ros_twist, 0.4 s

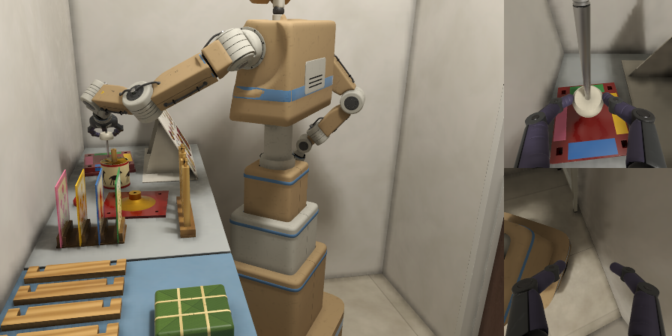R 114 -332 612, 40 -1 -92, 25 -96 12, 69, tips 0 -43 146, 0 42 147. L 601 204 910, 53 -59 -61, -74 -67 0, 40, tips 0 29 146, 0 -28 146. Base. Camera -603 1409 1341, 42 -85 -32, -89 -45 2

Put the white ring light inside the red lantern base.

right_twist: {linear: {x: 0.000, y: 0.000, z: 0.000}, angular: {x: 0.00, y: 0.00, z: 0.00}}
right_gripper: {position: 0.069}
right_thumb: {thumb_x: 0.000, thumb_y: 0.000, thumb_z: 0.000}
right_index: {index_x: 0.000, index_y: 0.000, index_z: 0.000}
left_twist: {linear: {x: 0.001, y: 0.001, z: -0.139}, angular: {x: 0.00, y: 0.00, z: 0.00}}
left_gripper: {position: 0.026}
left_thumb: {thumb_x: 0.000, thumb_y: 0.000, thumb_z: 0.000}
left_index: {index_x: 0.000, index_y: 0.000, index_z: 0.000}
cmd_vel: {linear: {x: 0.000, y: 0.000}, angular: {z: 0.000}}
